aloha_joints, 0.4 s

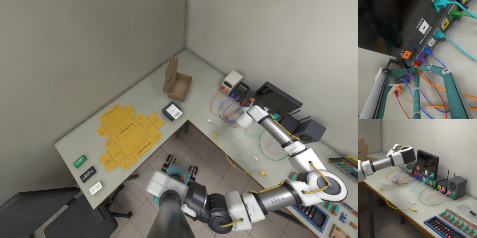R joints 126 49 -120 104 -126 61 82, 752 -269 124, 75 -18 -64, -62 15 -77, 6, tips 0 -6 197, 10 4 198, -10 4 198. Torso joints 233. Base. Camera 162 16 931, 34 16 -93, 42 -91 -1
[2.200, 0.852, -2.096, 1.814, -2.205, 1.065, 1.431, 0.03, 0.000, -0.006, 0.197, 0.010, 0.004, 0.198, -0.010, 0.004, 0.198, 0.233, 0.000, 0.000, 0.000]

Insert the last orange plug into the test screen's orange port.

[2.168, 0.814, -2.105, 1.667, -2.177, 0.972, 1.356, 0.00, 0.000, -0.004, 0.196, -0.004, 0.001, 0.193, 0.002, 0.000, 0.194, 0.233, 0.000, 0.000, 0.000]
